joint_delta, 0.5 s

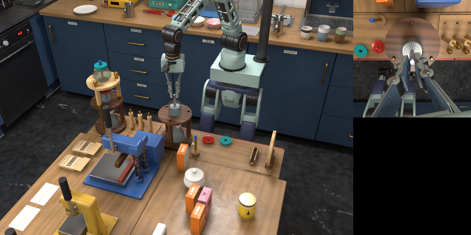R joints 17 22 0 90 0 67 -33, 514 -143 276, 0 0 -100, 28 -96 0, 10. Torso joints 422. Base. Camera 1775 402 1172, -74 -31 -60, -37 93 -3

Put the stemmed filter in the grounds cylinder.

R500507500513500480500490 B500500500
